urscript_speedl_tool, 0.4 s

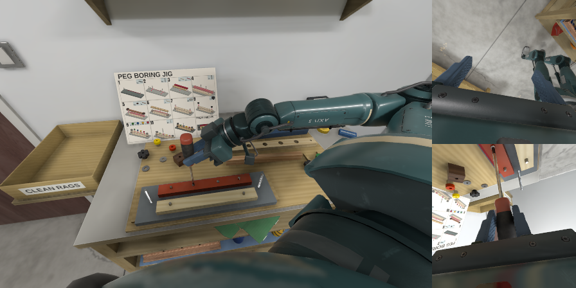R -69 320 308, -79 61 5, -4 2 -100, 30. L -558 213 -189, 0 100 0, 81 0 59, 110. Base. Head -36 42. Camera 501, 0 67 74, 100 0 0

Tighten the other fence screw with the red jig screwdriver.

speedl(in_tool([-0.016, -0.001, -0.010, -0.26, 0.02, -0.21]), a=5) # right
rq_move(254) # right
speedl(in_tool([0.000, 0.000, 0.000, 0.00, 0.00, 0.00]), a=5) # left
rq_move(0) # left
set_base([0.000, 0.000, 0.000])
set_head([0.00, 0.00])
